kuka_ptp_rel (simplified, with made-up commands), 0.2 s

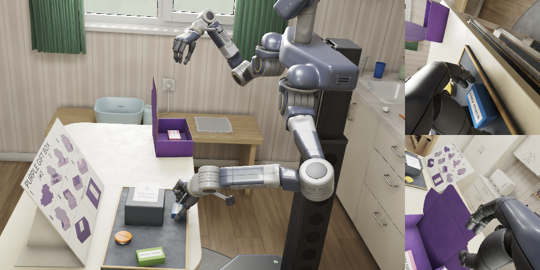R joints 77 67 -35 88 105 -101 -40, 420 -380 1177, 22 27 -94, 61 71 35, 34, tips 15 22 124, 23 71 125, 6 72 125, -10 40 65, -21 39 59. L joints 86 66 -106 93 109 -53 -114, 437 277 871, 49 -7 -87, 14 99 0, 82, tips 15 1 124, 24 -95 125, 6 -96 126, -10 -41 66, -22 -39 60. Torso joints 608. Base. Camera 519 1554 1747, -10 -90 -43, -99 7 7

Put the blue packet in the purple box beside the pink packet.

R: GRIP(33.8)
L: GRIP(79.9)
L: SET_thumb({thumb_x -0.2, thumb_y -2.5, thumb_z -0.5})
L: SET_index({index_x 0.0, index_y 2.2, index_z 0.4})
L: SET_middle({middle_x 0.0, middle_y 2.1, middle_z 0.0})
